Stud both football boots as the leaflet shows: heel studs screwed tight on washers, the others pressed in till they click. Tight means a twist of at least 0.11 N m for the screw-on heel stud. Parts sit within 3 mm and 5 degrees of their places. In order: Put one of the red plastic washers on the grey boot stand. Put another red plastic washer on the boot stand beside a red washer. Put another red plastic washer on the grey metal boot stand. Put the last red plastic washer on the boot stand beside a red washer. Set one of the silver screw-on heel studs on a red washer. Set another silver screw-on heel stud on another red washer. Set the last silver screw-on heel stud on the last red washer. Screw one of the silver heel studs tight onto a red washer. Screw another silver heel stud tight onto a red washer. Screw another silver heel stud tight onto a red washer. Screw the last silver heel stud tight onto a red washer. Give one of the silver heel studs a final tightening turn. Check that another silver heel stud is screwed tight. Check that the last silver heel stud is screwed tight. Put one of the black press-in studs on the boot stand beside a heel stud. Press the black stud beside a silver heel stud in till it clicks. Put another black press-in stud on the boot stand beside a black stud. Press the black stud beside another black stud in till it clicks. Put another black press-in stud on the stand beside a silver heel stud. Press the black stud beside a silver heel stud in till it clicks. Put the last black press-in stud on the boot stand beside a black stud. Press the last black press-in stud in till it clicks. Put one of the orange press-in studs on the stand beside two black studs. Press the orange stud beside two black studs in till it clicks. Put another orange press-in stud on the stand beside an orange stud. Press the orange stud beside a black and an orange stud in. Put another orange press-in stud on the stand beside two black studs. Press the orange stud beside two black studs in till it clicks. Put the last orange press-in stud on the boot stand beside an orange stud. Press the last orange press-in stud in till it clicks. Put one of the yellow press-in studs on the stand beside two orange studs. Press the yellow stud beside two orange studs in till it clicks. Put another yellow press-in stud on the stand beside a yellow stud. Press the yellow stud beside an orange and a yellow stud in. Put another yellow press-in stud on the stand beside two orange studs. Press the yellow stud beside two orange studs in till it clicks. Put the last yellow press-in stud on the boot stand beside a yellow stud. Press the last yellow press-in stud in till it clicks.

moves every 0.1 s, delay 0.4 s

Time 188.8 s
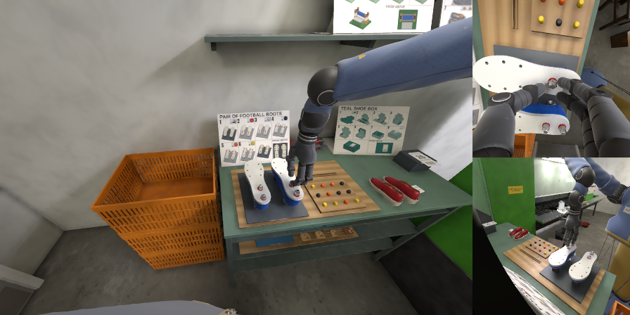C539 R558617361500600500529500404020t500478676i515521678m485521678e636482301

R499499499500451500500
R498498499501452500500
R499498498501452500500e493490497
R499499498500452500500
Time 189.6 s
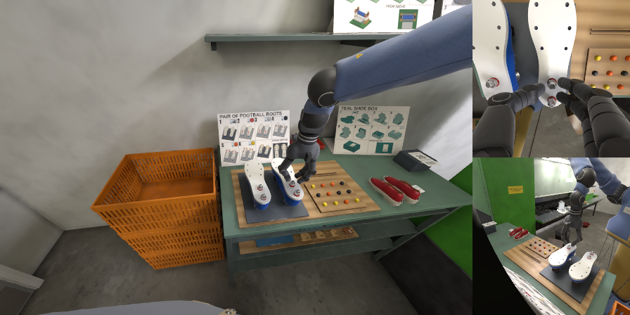C539 R557617360500600500599500517020t500478676i515521678m485521678e629472298

R499499499
hold
R498499499500500500500
hold
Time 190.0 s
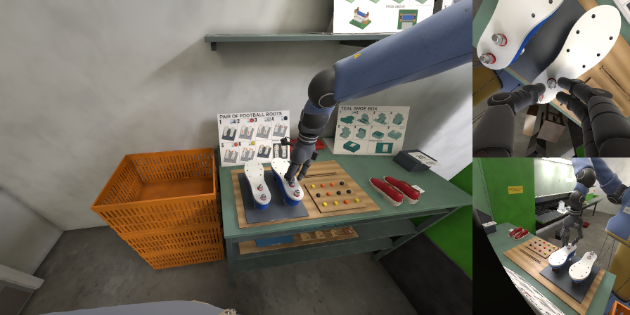C539 R558617360500600500565500576020t500478676i515521678m485521678e624468297

hold
R498506499500497500500
R498514499500493500500t500503501i500496500m500496500
R498514499500492500500t500502499i500498499m500497499
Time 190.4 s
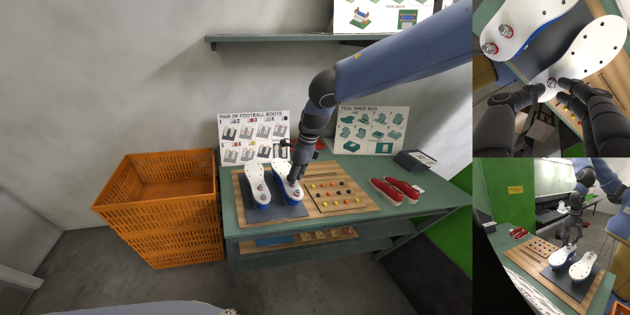C539 R558617360500600500558500581020t500478676i515521678m485521678e624468297

R499509499500494500500t500505498i500495498m500494498
R499503499t500505500i500495500m500494500
Rt500503501i500497501m500501500
R498499499501507499500t500497501i500498501
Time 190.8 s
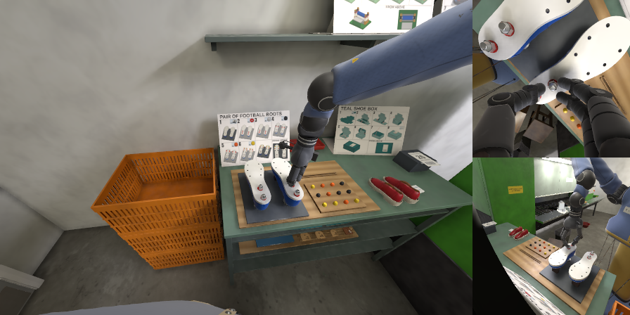C539 R557620360499600500554500584019t500478676i515520678m485520679e624469299

R498499500500517499500i500496500
R498500501500531500500i500495500e519523505
R498499501500543500500t500504499i500499499m500498499
R499500500500549500500t500509497i500497498m500494498
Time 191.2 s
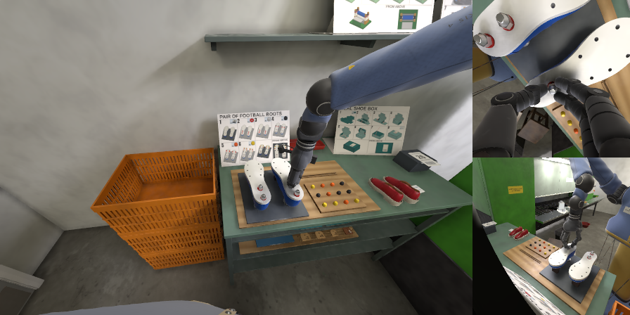C539 R557623360499600500549501587010t500483676i515515678m485516678e624471300

R498499499500550500500t500513495i500494496m500491497
R498499499500550500500t500512495m500492497
R499499500500550500500t500510496i500493497m500493498e509512503
R499498500500551499500
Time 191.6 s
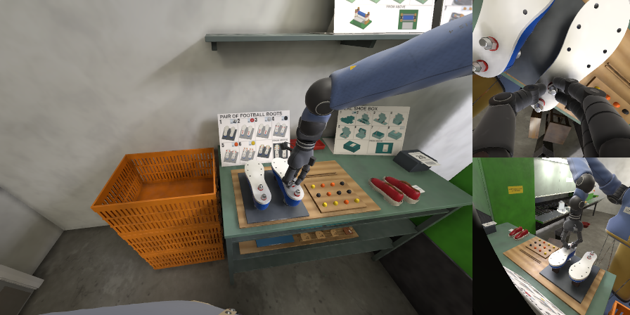C539 R557623360500600500581500559012t500480676i515512678m485518678e629477301

R499498499500550499500
R499499499500550500500e509513502
R500499499500550500500
R499498499500550500500
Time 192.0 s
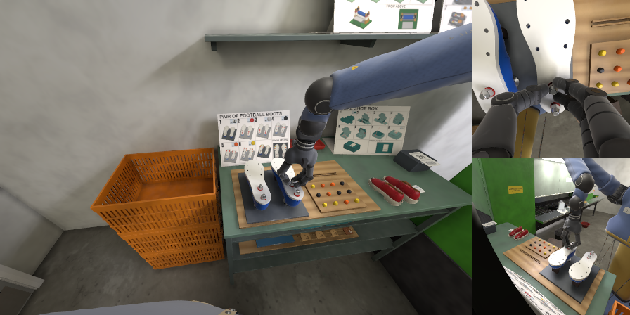C539 R557623360499600500599501488006t500485675i515512677m485515677e634482302

R499499499500550500500e508513502
R499499499500550500500
R499498498500550500500e505511502
R499499498500549500500
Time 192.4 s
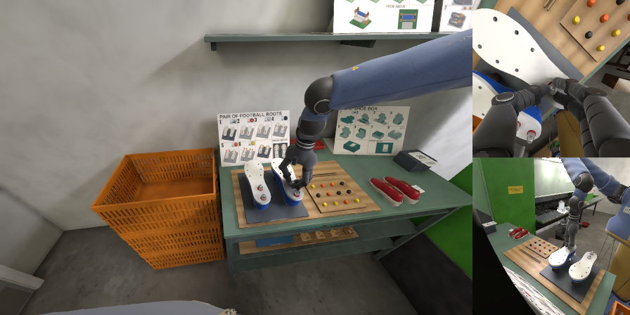C539 R557623361500600500565500424006t500485675i515511677m485514677e637487303

R498498498499548500500
R498498499499546500500e506511502
R498499499500546500500e501502500
R498498498500547500500e501500499
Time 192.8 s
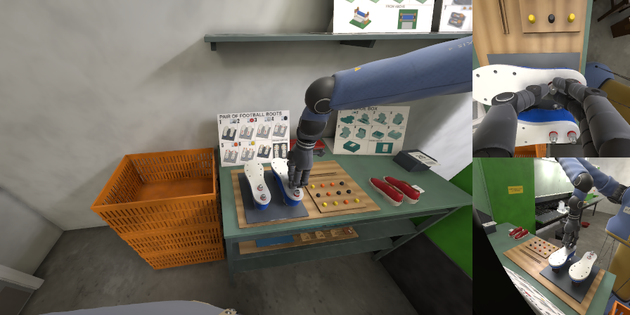C539 R558623361500600500496500400006t500484675i515511677m485514677e640492304

R498498498500547500500
R498499499500548500500
R498499499500548500500e505511501
R497498499500548500500
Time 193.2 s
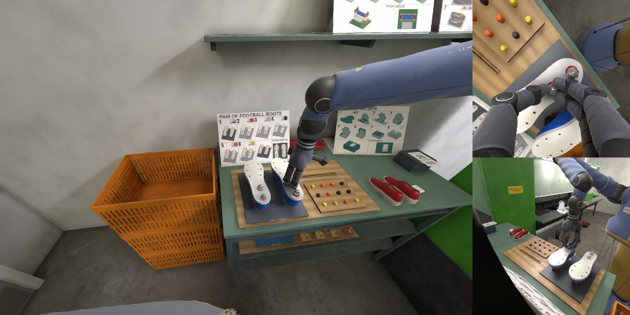C539 R558623361500600500432500426005t500484675i515511676m485514677e641495304

R497498499500548500500e505510501
R497499499500548500500
R497498499500548500500e505510501
R497498500500548500500
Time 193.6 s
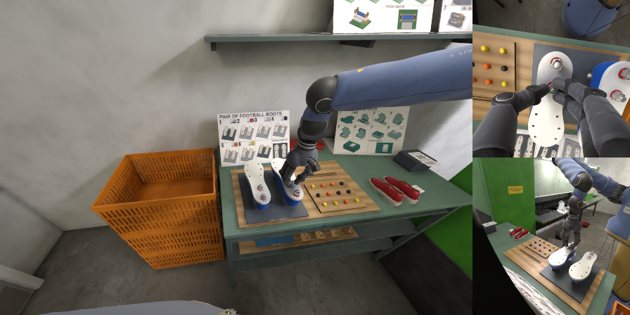C539 R558623360500600500401500488005t500485675i515510676m485514677e643498305

R498499500500548500500e505510501
R498499500500547500500
R498498500500535500500
R499498500501517500500
